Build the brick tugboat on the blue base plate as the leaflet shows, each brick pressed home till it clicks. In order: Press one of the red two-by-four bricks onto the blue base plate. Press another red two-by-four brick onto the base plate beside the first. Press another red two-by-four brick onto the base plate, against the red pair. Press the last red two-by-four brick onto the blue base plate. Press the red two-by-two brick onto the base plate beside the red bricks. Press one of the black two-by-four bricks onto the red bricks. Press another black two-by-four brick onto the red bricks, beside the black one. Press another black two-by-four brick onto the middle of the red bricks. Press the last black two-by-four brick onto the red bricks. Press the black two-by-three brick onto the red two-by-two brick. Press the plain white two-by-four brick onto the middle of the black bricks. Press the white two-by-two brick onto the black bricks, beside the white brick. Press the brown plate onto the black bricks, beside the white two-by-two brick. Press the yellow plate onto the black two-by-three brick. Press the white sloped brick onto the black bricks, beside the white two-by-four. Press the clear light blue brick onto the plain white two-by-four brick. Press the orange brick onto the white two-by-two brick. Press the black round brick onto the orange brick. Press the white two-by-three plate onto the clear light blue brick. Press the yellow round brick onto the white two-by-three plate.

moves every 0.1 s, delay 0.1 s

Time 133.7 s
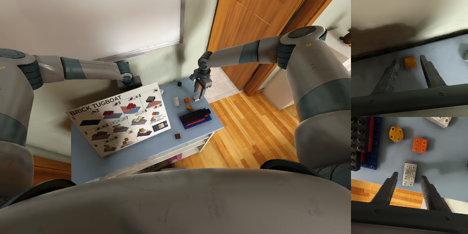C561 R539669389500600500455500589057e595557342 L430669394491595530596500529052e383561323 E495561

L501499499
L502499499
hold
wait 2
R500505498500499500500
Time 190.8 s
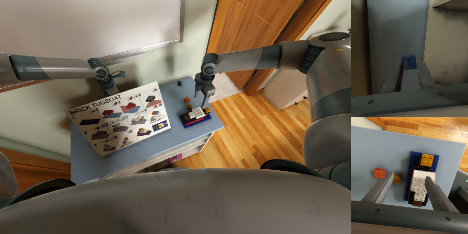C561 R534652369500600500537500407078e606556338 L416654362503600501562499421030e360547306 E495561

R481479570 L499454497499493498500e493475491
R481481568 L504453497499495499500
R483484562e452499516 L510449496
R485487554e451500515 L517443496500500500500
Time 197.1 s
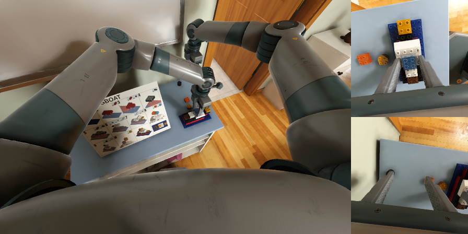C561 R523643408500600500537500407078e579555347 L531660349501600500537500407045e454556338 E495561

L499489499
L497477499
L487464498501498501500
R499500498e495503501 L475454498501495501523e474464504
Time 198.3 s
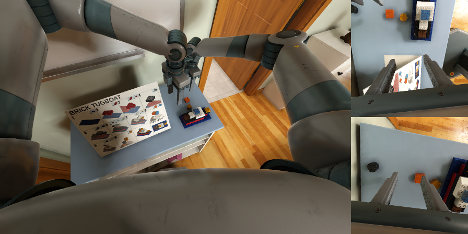C561 R520660389500600500542500409057e586562344 L490618347498600505559505420068e415522334 E495561

R495528472500498500500 L430461495502487500500e434472470
R497521482 L428464496502487500500e434477466
R499513490 L427469496502487500500e433483462
L426473497502487500500e433489458
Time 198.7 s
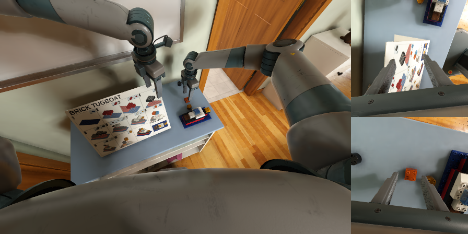C561 R519667383500600500543500410057e587567343 L468607346498600507570506429068e391513323 E495561

L424479497503487500500e434495454
L424484497503487499500e436502451
L423490499503487499500e438506448
L423495500503487499500
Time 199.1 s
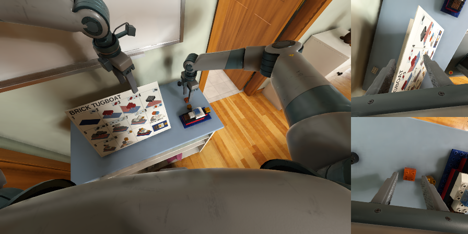C561 R519668383500600500543500410057e588567343 L442601346499599511580507441068e368512306 E495561

R500499499 L423502501503487499500
L424508502504487498500
L427514503504487498500e458526449
L429520504504488498500e465526452
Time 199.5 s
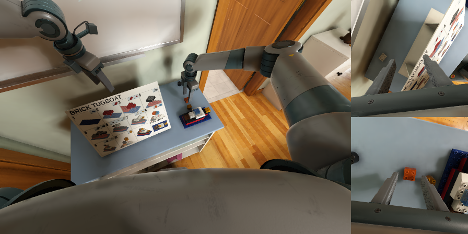C561 R519668383500600500543500410057e588567343 L416603347500599515589507454068e350520286 E495561

L434526505504488498500
L437533506504488498500
L440541506504488498500
L443547507504488498500
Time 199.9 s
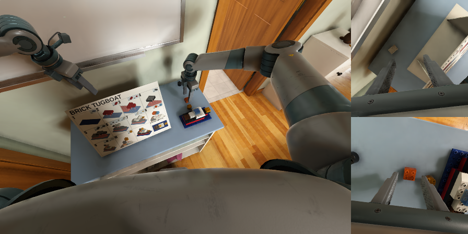C561 R519668383500600500543500410057e588567344 L391616350501598520595505469068e340530272 E495561

L448552509505487498500e491524483
L453555512505486498500
L462557514505486498500
L471556516504486498500e501527509
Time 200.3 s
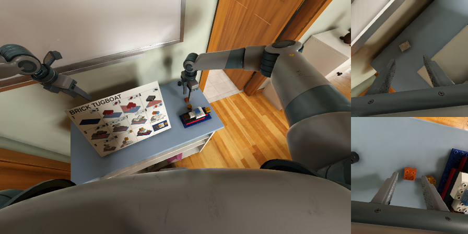C561 R520667383500600500543500410057e588567344 L374635355500597524599503485068e338538267 E495561

L482551517504487498500
L491545517504487498500
L499541517504487499500
L505538517503487499500
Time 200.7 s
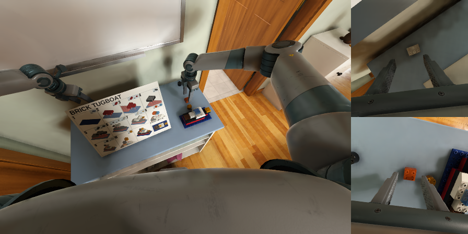C561 R520668383500600500543500410057e588567344 L371652361498596528600501501068e339547272 E495561

L508538518503488499500
L509537517503488499500
L508534513502491499500
L506527509502493500500e512515521
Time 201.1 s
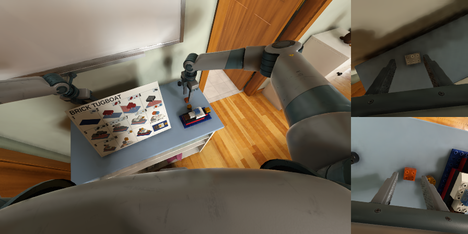C561 R520668383500600500543500410057e588567343 L373664366496595529599500513068e344553281 E495561

L504516505e508507514
hold
L501501499
hold
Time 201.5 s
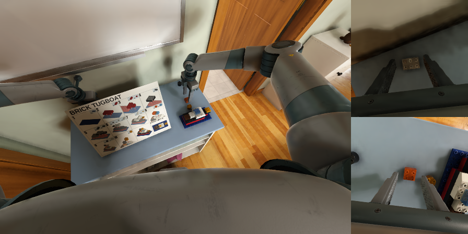C561 R519668383500600500543500410057e588567344 L373668367495595530599500516068e345555284 E495561

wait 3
R502500499 L502498499
L503498499
hold
hold
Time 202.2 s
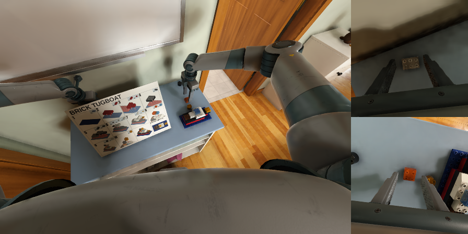C561 R520668383500600500543500410057e588567343 L374668367495595530599500516068e345555284 E495561

hold
R501505500500501500500
R501512500e494505500
R501517499500501500500
R501518499
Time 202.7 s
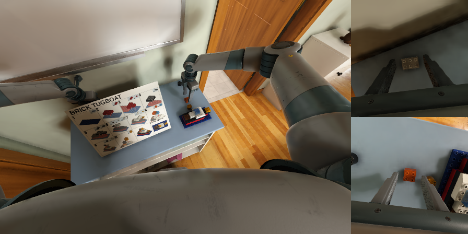C561 R520671383500600500542500409057e587569343 L374668367495595530599500516068e345555284 E495561

R501515499
R501511499
R501506499
hold
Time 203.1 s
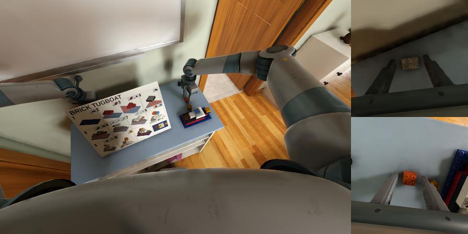C561 R520676383500600500542500409057e586572343 L374668367495595530599500516068e345555284 E495561

hold
hold
R500499499500500500460
R500499499500500500460
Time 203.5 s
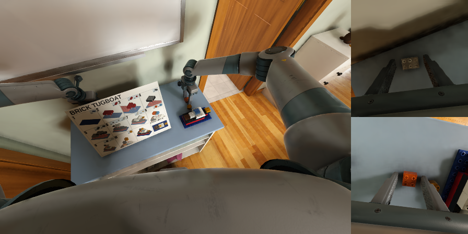C561 R520676383500600500542500409048e586572343 L374668367495595530599500516068e345555284 E495561

R501499499500500500460
R501499499500500500490
R501499499500500500490
R501499499500500500490
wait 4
R501490499
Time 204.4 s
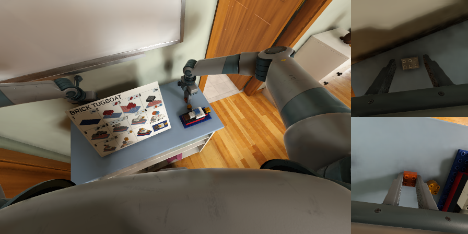C561 R520676383500600500542500409031e585572343 L374668367495595530599500516068e345555284 E495561

R501480496500501501500
R502467489
R503461478
R505457463500501500500e523473498
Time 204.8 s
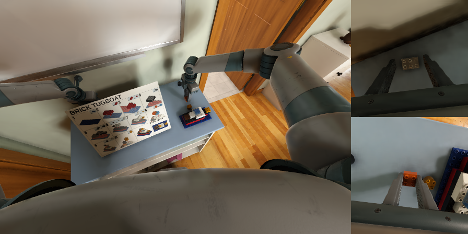C561 R520666379499600500541501409031e590567343 L374668367495595530599500516068e345555284 E495561

R506457450500502500500e526471496
R507460441499503500500
R508464438
R508474440498502500500
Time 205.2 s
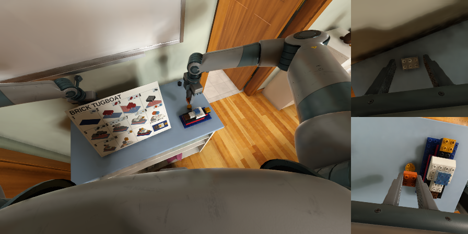C561 R522653362499600501539501408031e600557341 L374668367495595530599500516068e345555284 E495561

R507485446499502500500
R505499460
R503508474e500505499
R502510487e498505500
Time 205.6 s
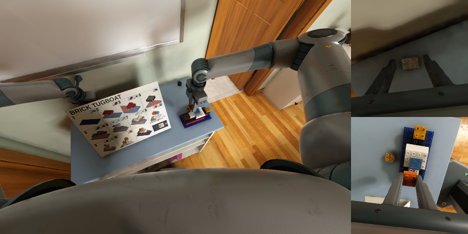C561 R523652347500600500537501407031e604557339 L374668367495595530599500516068e345555284 E495561

hold
hold
hold
hold
R501504500
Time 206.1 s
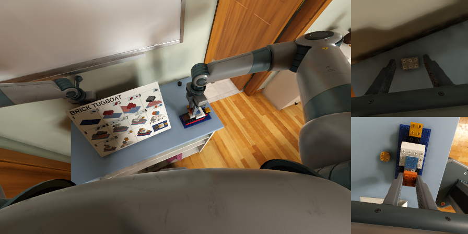C561 R523653346500600500537500407031e604558339 L374669367495595530599500516068e345555284 E495561

R501509500
R502513500
R502512500
R502510500
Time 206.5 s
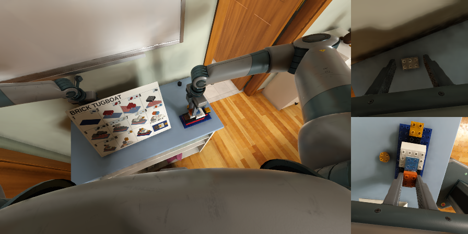C561 R524657347500600500537500407031e604561339 L374669367495595530599500516068e345555284 E495561

R502508500
R502506500
R502506499
R502507499
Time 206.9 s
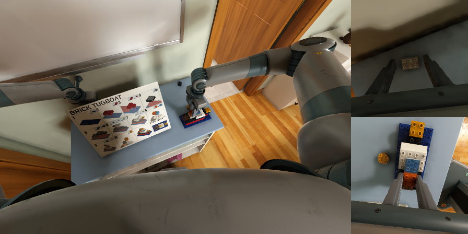C561 R524660347500600500537500407031e604562338 L374669367495595530599500516068e345555284 E495561

R501509499
R501511499
R501514499
R501513499
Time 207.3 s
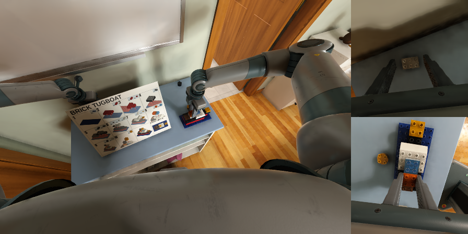C561 R524661347500600500537500407031e603564339 L374669368495595531599500516068e345555285 E495561

hold
hold
R501506499
R501501499
R501500499
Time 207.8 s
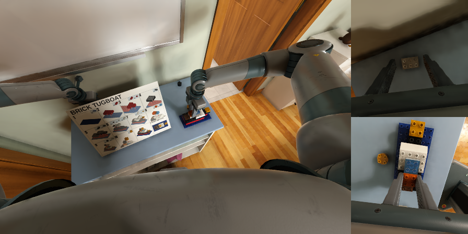C561 R524661347500600500537500407031e603564339 L374669368495595530599500516068e346556285 E495561

R501500499500500500515
hold
hold
hold
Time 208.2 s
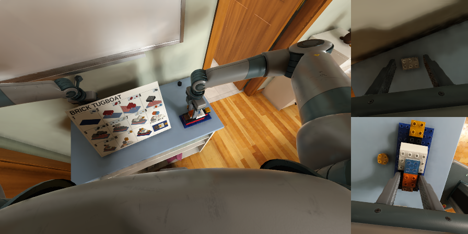C561 R524661347500600500537500407046e603564338 L374669367495595530599500516068e345555284 E495561

R501497499e497496502
R501490499
R500480501
R498472510500498500500
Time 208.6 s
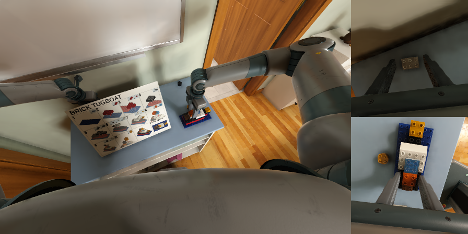C561 R524658347500600500537500407046e604561339 L374668367495595530599500516068e345555284 E495561

R495469523501495499511
R491479541502492498500
R488492555504489497500e471489513
R487505563504487496500
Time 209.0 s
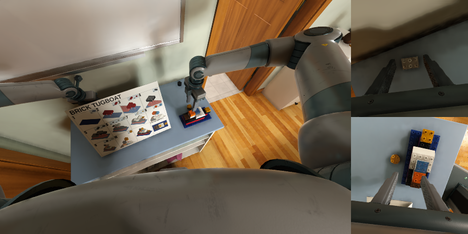C561 R521650359502600502544501410057e599555342 L374668367495595530599500516068e345555284 E495561

R486511566505486496500
R486514566504487496500
R486515566504487496500e455511511
R486515566505487496500e452512510
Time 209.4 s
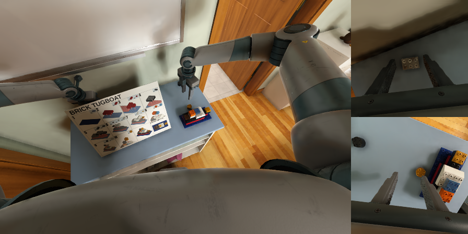C561 R516655385507600507560501420057e585557346 L374668367495595530599500516068e345555284 E495561

R486516566505486496500e447514509
R486517566505486495500
R487516565504486495500
R488516559504488496500
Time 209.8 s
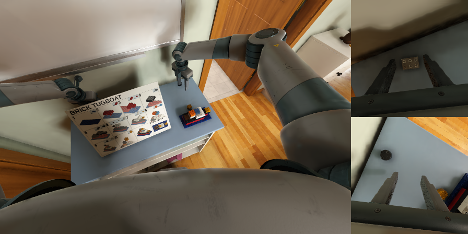C561 R511661408511599512572500431057e567563348 L374669367495595530599500516068e345555284 E495561

R490516550504490496500
R492516537504492497500
R495514525503494498500
R498510513
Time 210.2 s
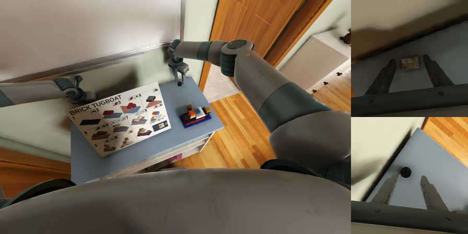C561 R508666420513598515578499437057e550570346 L374669367495595530599500516068e346555284 E495561

hold
hold
hold
hold
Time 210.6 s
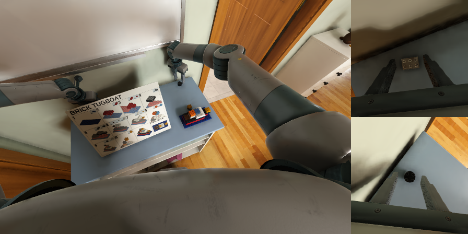C561 R508668422513598516579500438057e547572346 L374669367495595530599500516068e346555284 E495561

hold
hold
R502498497
hold
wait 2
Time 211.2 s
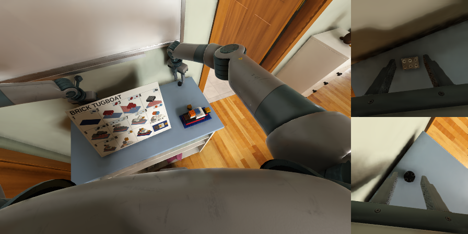C561 R508668421513598516579500438057e548572346 L374669367495595530599500516068e346555284 E495561

hold
R501505498
R501512498
R501518498
R501518499
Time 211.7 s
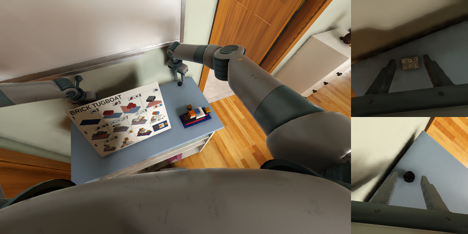C561 R508671421513598516579500438057e546574345 L374669367495595530599500516068e346555284 E495561

R501514499
R500510498
R501505498
hold
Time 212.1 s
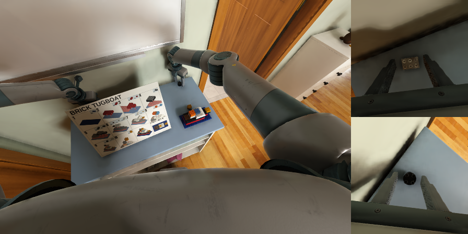C561 R508676421513598516579500438057e543578344 L374669367495595530599500516068e346555284 E495561

hold
hold
R501498498500500500460
R501498498500500500460
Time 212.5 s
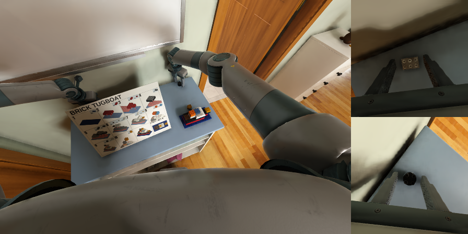C561 R508676421513598516579500438055e543578344 L374669367495595530599500516068e346555284 E495561

R501498498500500500460
R501498498500500500470
hold
hold
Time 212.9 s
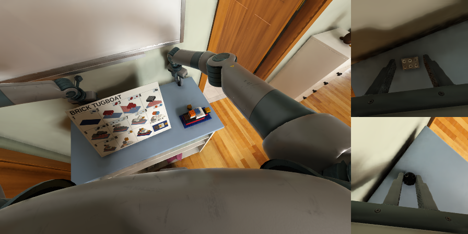C561 R508676421513598516579500438030e542578343 L374669367495595530599500516068e346555284 E495561

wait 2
R502490496
R503482492501498500500e519484508
R506476483500494500500e536475511
R508475473499490501500
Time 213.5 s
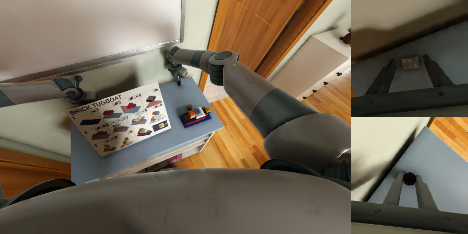C561 R508671419513598517580500440030e550573346 L374669367495595530599500516068e346555284 E495561

R511476461498485501500
R512477452498482501500
R513479446498479500500e555475500
R513479443498478500500e550476498
